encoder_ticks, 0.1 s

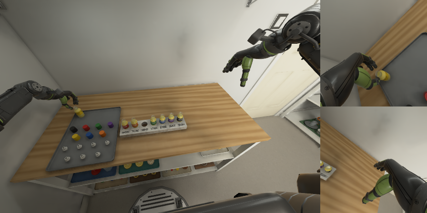R joints 100 75 -68 103 -98 87 -153, 469 -392 1120, 0 0 -100, 100 0 0, 96, tips 15 -12 123, 21 106 124, 4 106 125, -13 107 122, -28 104 102. L joints 82 47 -87 42 101 -49 -20, 656 455 887, -1 1 -100, -98 17 1, 29, tips 15 -24 124, 24 -69 126, 6 -69 125, -10 -40 66, -21 -39 60. Torso joints 387. Base. Camera 103 -12 1358, 69 -11 -71, -15 -99 0
3183,2906,1270,3225,937,3036,307,96,15,-12,123,21,106,124,4,106,125,-13,107,122,-28,104,102,2984,2588,1053,2528,3193,1492,1816,29,15,-24,124,24,-69,126,6,-69,125,-10,-40,66,-21,-39,60,387,0,0,2048

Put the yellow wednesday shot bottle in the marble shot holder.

3183,2906,1270,3225,937,3036,307,96,15,-12,123,21,106,124,4,106,125,-13,107,122,-28,104,102,2965,2582,1061,2516,3196,1505,1805,20,15,-34,125,24,-63,126,6,-59,126,-10,-41,66,-21,-39,60,387,0,0,2048
